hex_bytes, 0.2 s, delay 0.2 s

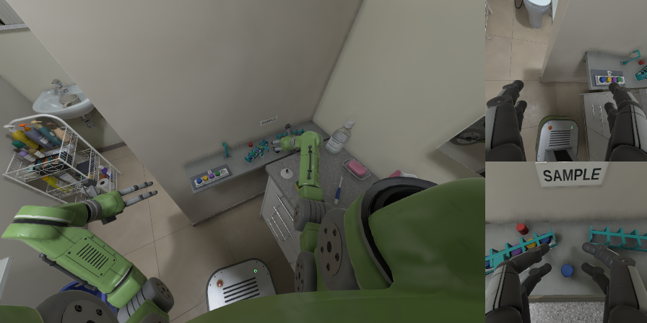R 195 649 616, -32 70 64, 90 1 44, 50, tips 18 -33 146, 18 33 147, -18 33 146, -18 -33 146. L -392 546 246, 8 80 59, 88 -34 33, 126, tips 18 74 147, 18 -74 147, -18 -74 147, -18 74 147. Base. Head -16 53. Camera 1623, 0 80 60, 100 0 0

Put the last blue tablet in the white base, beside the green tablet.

8008008008008008009B9800800800800800800800800800800800800800800800800800800000800800800800800800800800800800800800800800800800800
